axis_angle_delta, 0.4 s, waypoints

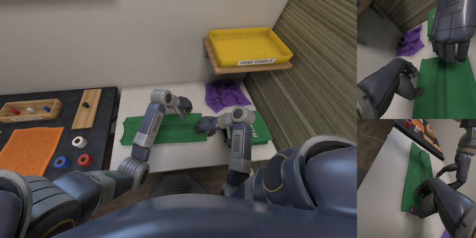R 354 -171 866, 1 0 -100, 36 93 0, 36, tips 15 21 125, 21 73 126, 4 73 125, -12 73 121, -28 75 109. L 479 -80 885, 0 0 -100, -50 87 1, 36, tips 15 -21 124, 21 -72 125, 4 -72 125, -13 -73 121, -28 -75 109. Base. Head -6 60. Camera 99 -8 1496, 50 -5 -87, -11 -99 0

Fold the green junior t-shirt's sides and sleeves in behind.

right position: -0.2 0.3 -0.5; rotation: 0.01 0.02 1.00 11.1; gripper: 3.6; thumb: 0.0 0.0 0.0; index: 0.0 0.0 0.0; middle: 0.0 0.0 0.0; ring: 0.0 0.0 0.0; little: 0.0 0.0 0.0
left position: 1.5 -8.8 -2.4; rotation: -0.03 0.00 -1.00 19.8; gripper: 3.6; thumb: 0.0 0.0 0.0; index: 0.0 0.0 0.0; middle: 0.0 0.0 0.0; ring: 0.0 0.0 0.0; little: 0.0 0.0 0.0
base: 0.0 0.0 0.0
